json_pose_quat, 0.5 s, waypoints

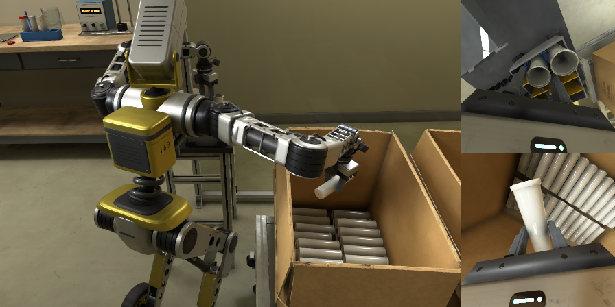R 246 -507 744, 17 13 -98, -42 -89 -19, 41. L 486 107 863, 2 1 -100, -34 -94 -2, 48. Base. Camera -796 -694 1483, 75 41 -51, 46 -89 -4
{"right": {"position": [0.246, -0.507, 0.744], "rotation": [0.081, -0.969, 0.224, -0.071], "gripper": 0.041}, "left": {"position": [0.486, 0.107, 0.863], "rotation": [0.006, -0.984, 0.175, -0.008], "gripper": 0.048}, "base": [0.000, 0.000, 0.000]}

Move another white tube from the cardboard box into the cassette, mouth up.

{"right": {"position": [0.253, -0.469, 0.874], "rotation": [0.104, -0.969, -0.169, -0.146], "gripper": 0.028}, "left": {"position": [0.476, 0.080, 0.920], "rotation": [-0.033, -0.982, 0.184, 0.001], "gripper": 0.050}}
